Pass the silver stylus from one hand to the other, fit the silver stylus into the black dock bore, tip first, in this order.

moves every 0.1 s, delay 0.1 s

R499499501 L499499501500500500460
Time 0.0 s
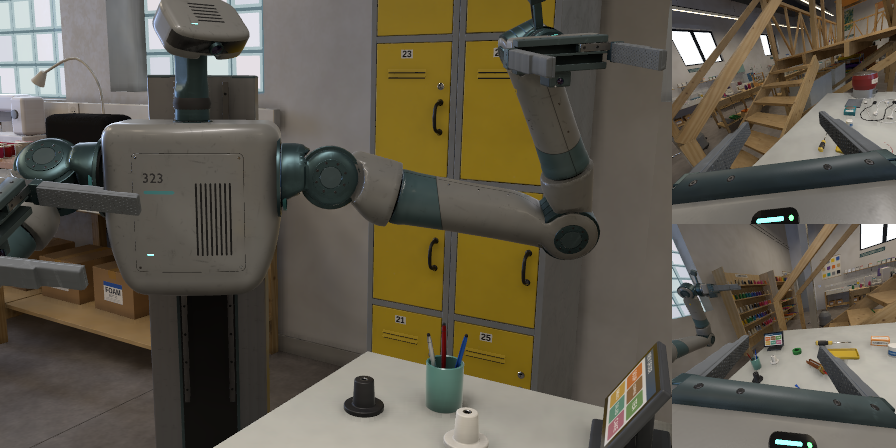C511 R442541431599507487486536408128e340604475 L581495468511512401401507489128e602562559

L494505501502502499460
L487515502505505498460
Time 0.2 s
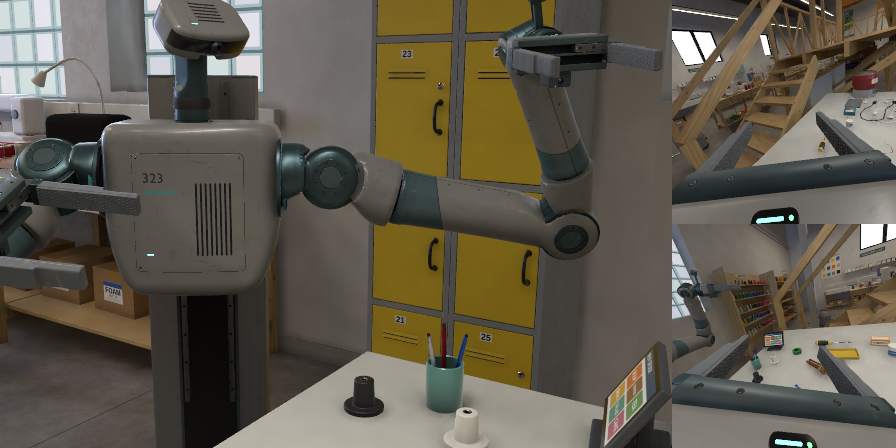C511 R442541431599507487486536408128e340604475 L581495468511512401401507489102e602562559

L479527502509509497460
L473537503512512495460
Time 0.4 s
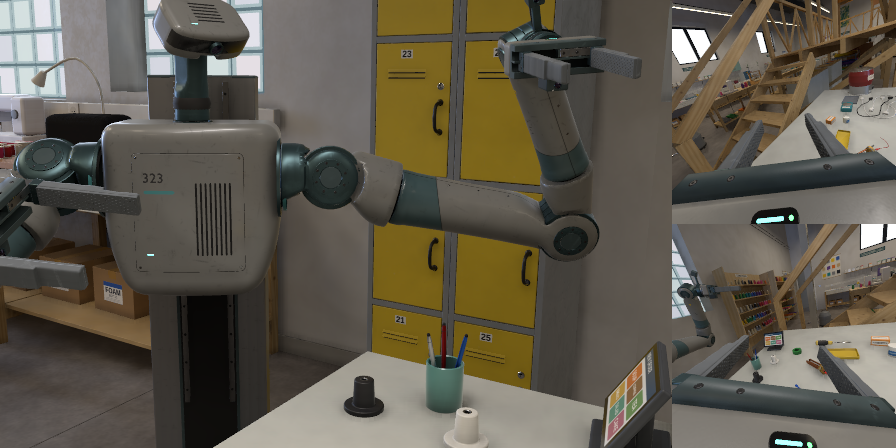C511 R442541431599507487486536408128e340604475 L579498468508515401401509493063e602563559

L469544503515514495482
L467546503516514494500
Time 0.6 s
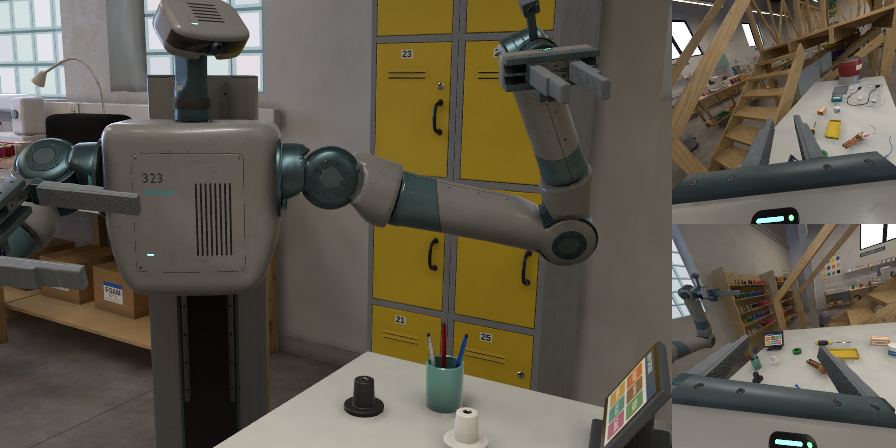C511 R442541431599507487486536408128e340604475 L574505468501522403401512501030e601565559

L466547504516515494500
L465547504516515494500
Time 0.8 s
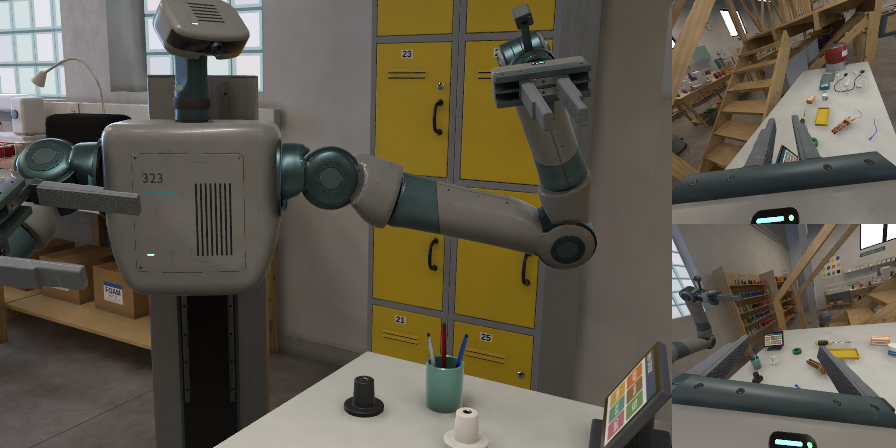C511 R442541431599507487485536408128e340604475 L569513468494532405402515511030e601566559

L466548505516515495500
L467547505516515495500
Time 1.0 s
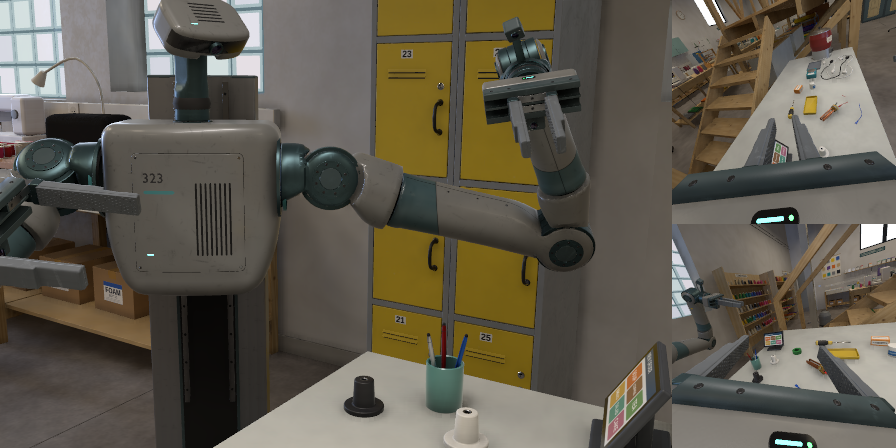C511 R442541431599507487485536408128e340604475 L563522469487541410404517521030e601568559

L467547506516515495500e501498506
L467547506516516494500
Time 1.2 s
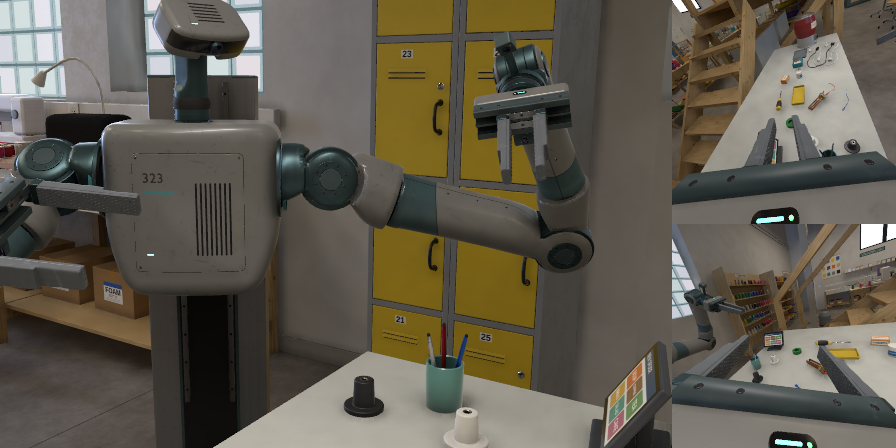C511 R442541431599507487485536408128e340604475 L557531469480550416407517532030e600568559

L467547506516516494500
L467547506516515494500
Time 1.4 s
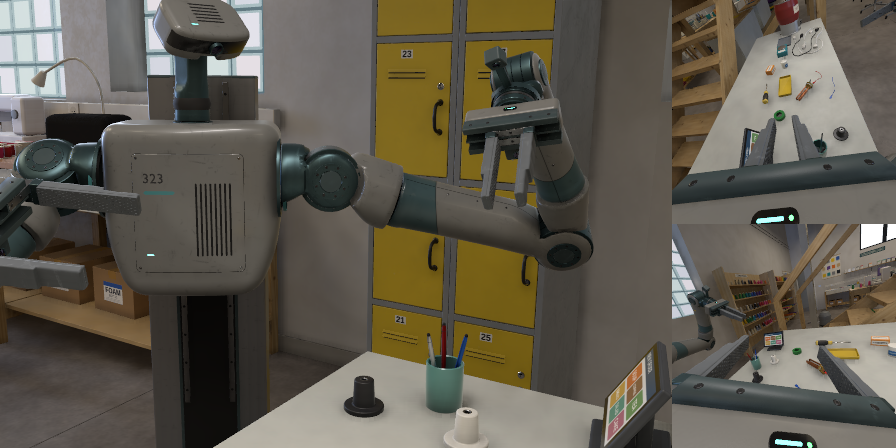C511 R442541431599507487485536408128e340604475 L551539470475559423411517542030e601568561

L468546507516515494500
L468546507516515494500
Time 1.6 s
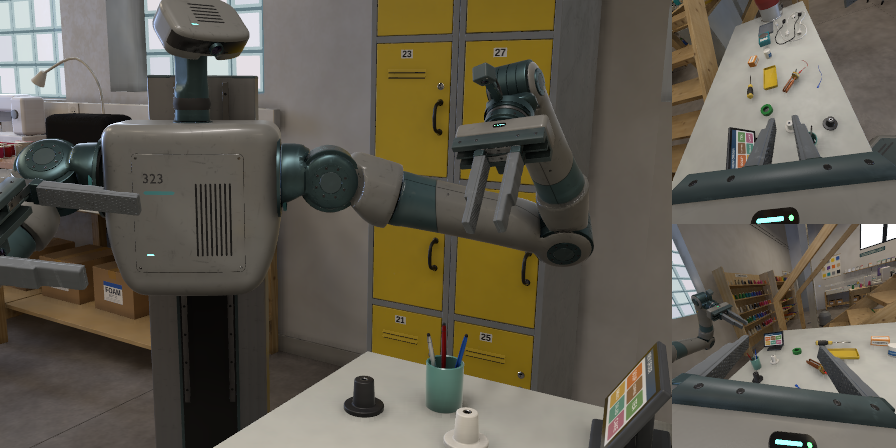C511 R442541431599507487485536408128e340604475 L546548471471567432416515551030e601566561

L469545508516515495500
L470544507516514495500
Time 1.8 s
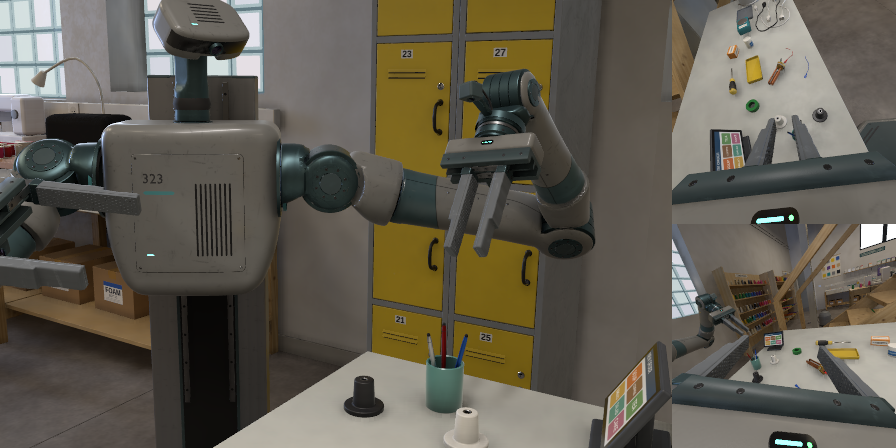C511 R442541431599507487485536408128e340604475 L540556472467574442421513560030e602563561

L474538507514512496500
L479531506511510496500
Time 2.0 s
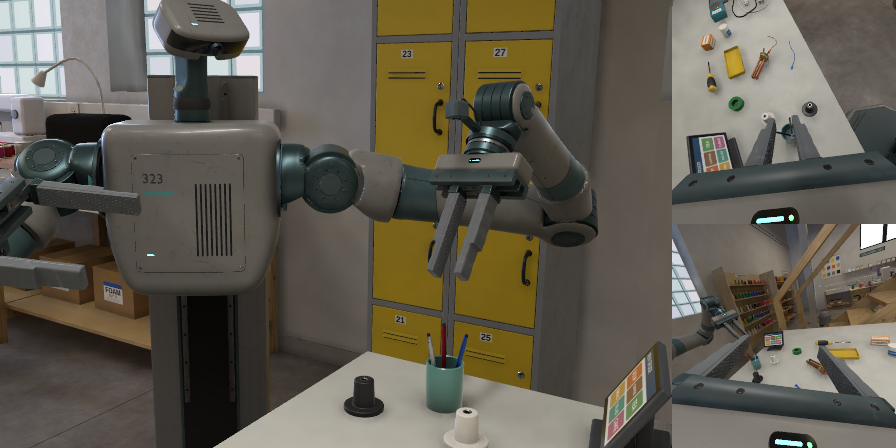C511 R442541431599507487485536408128e340604475 L535564473465581452427509568030e603558561

L486520505507507498500
L492510503503504499500
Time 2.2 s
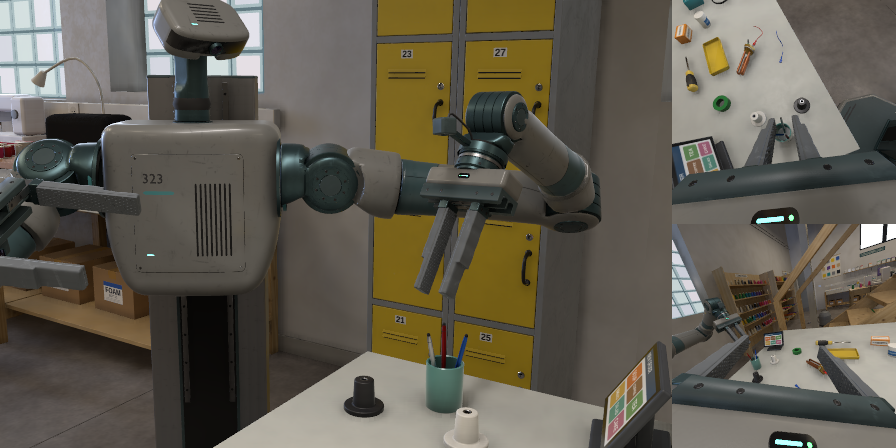C511 R442541431599507487485536408128e340604475 L532570473464584460431506573030e603551560

L496503501501502500500
hold
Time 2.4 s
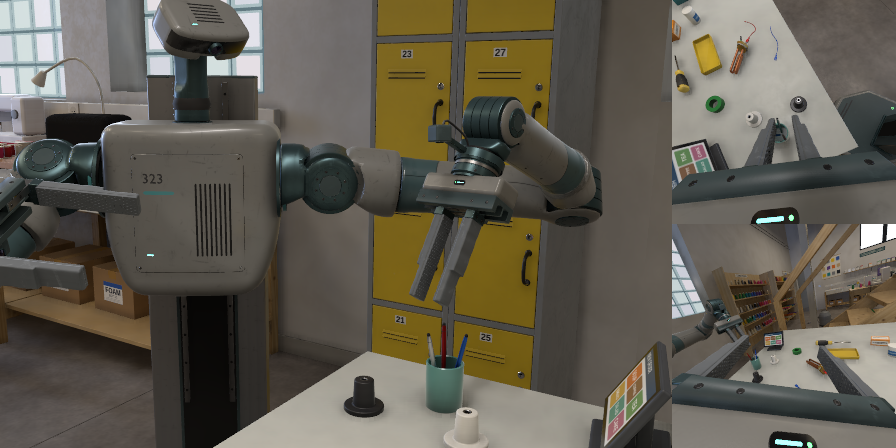C511 R442541431599507487485536408128e340604475 L531572474464585462433505574030e604549560

L499499501
hold
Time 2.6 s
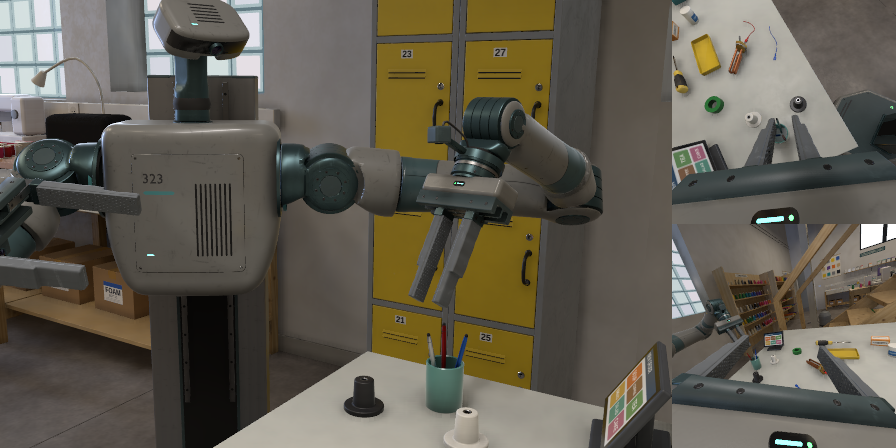C511 R442541431599507487485536408128e340604475 L530572474463585462433504574030e604548560

hold
hold
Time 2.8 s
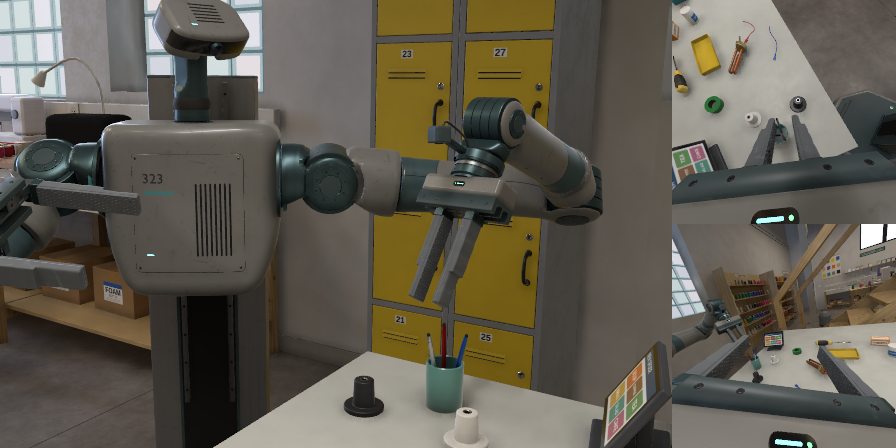C511 R442541431599507487486536408128e340604475 L530572474463585462433504574030e604548560

hold
L499498502
L498497502
hold
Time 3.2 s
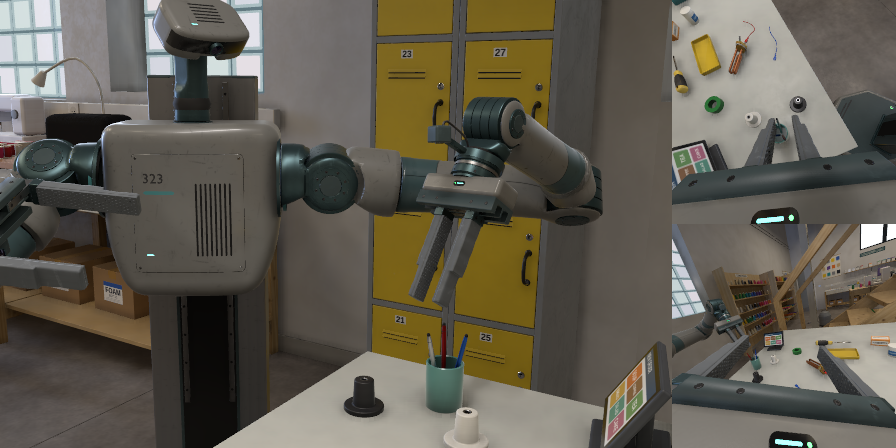C511 R442541431599507487486536408128e340604475 L530572474463585462433504574030e604548560

hold
hold
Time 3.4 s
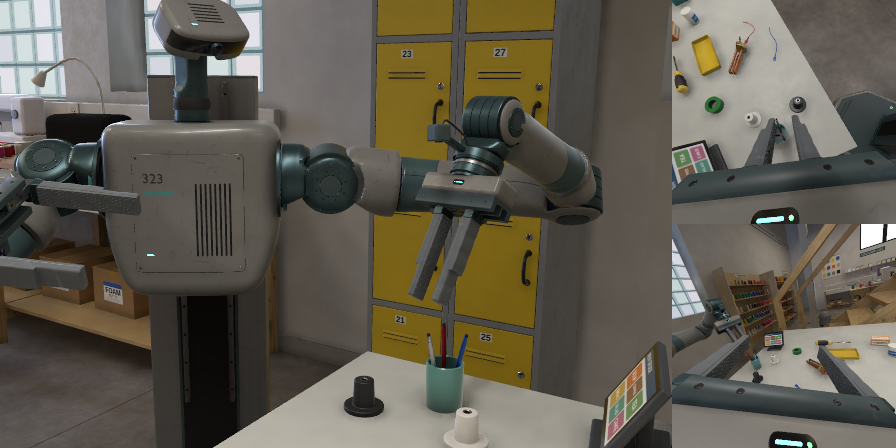C511 R442541431599507487486536408128e340604475 L530571474463585462433504574030e604548560

L500502497500495498500
L500506493500490496491
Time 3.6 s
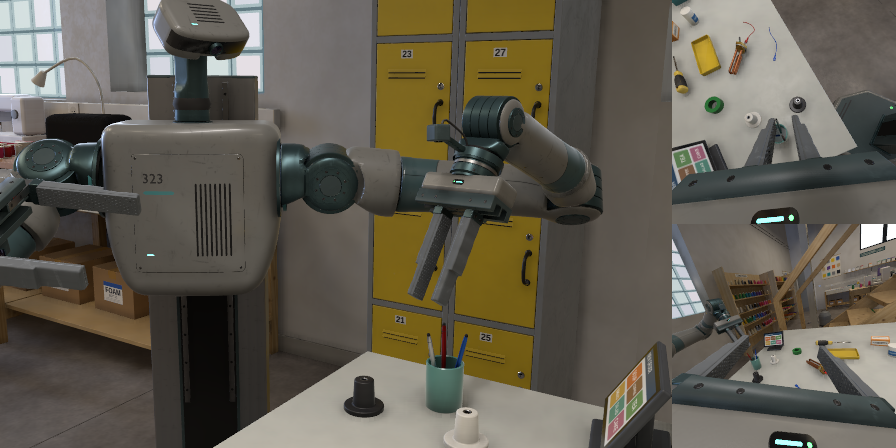C511 R442541431599507487486536408128e340604475 L530571474464585462433504574030e604548560

L500510489500485493500
L499514487500484493500
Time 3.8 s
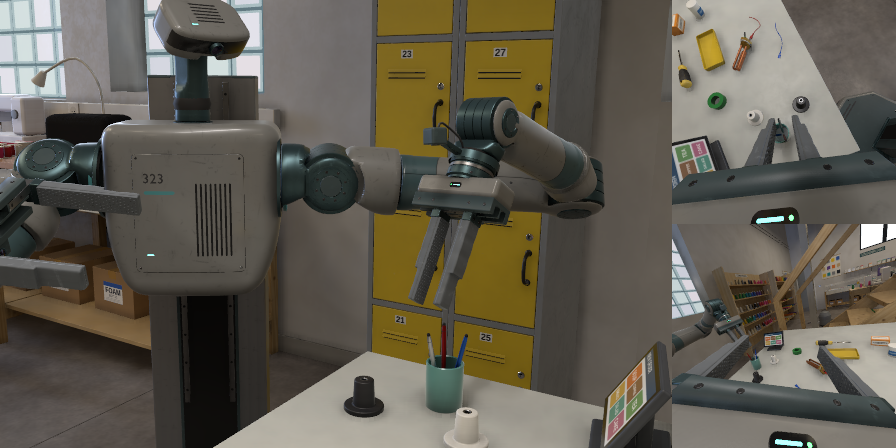C511 R442541431599507487485536408128e340604475 L530573472469586460428506569021e604545559

L499522488500488495500
L499530491500493497500
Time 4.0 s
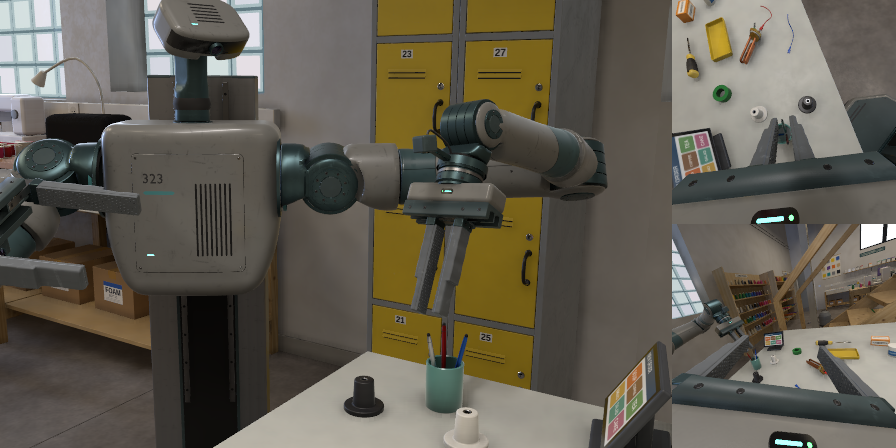C511 R442541431599507487485536408128e340604475 L530576470477588458422509562021e604537558

L500531494
L500524496
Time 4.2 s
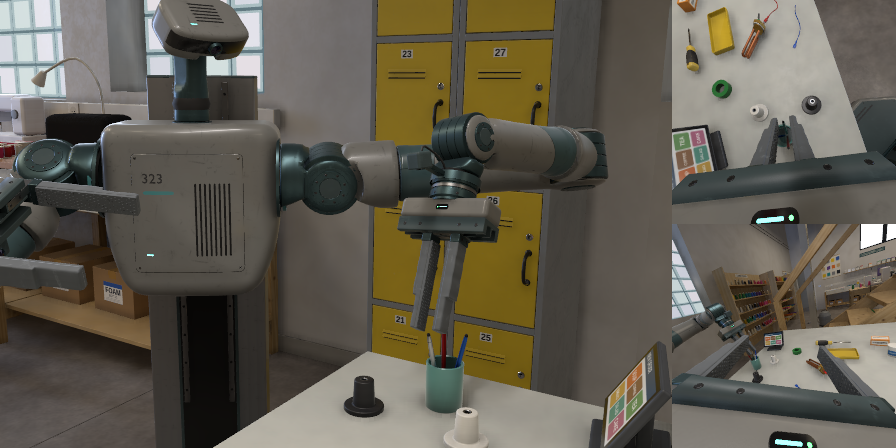C511 R442541431599507487485536408128e340604475 L530581468480588457420510559021e603533557

L500515498
L499507499
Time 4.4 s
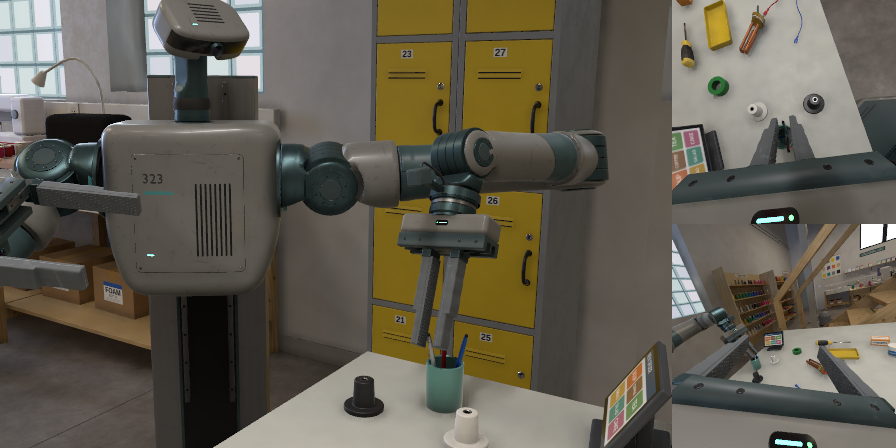C511 R442541431599507487485536408128e340604475 L531586467480588457420511559021e603533556

hold
L499500501
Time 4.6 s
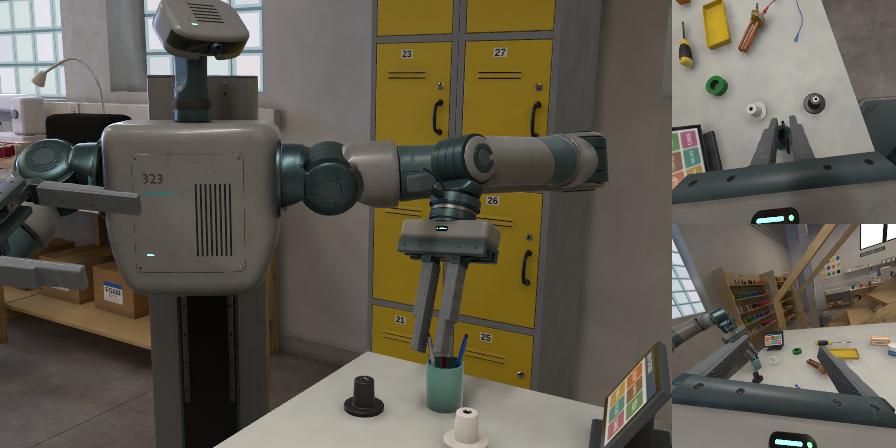C511 R442541431599507487486536408128e340604475 L530587467480588457420511559021e603534556

hold
L499499501500500500479
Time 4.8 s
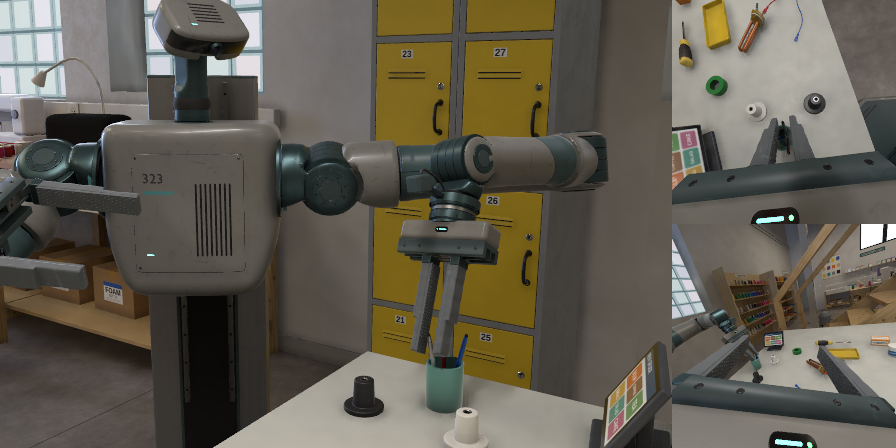C511 R442541431599507487486536408128e340604475 L530587467480588457420511559021e603534556

hold
hold
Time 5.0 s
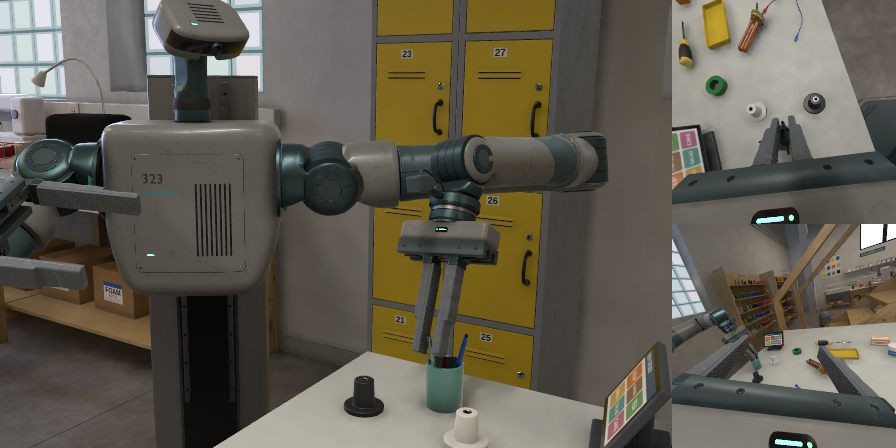C511 R442541431599507487486536408128e340604475 L530587467480588457420511559005e603534556

hold
L500491501
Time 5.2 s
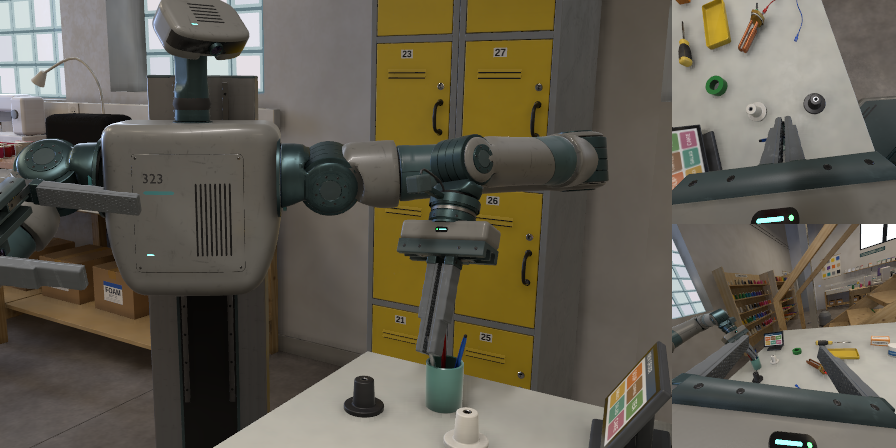C511 R442541431599507487486536408128e340604475 L530587467480588457420510559005e603533556

L500477501
L499460501
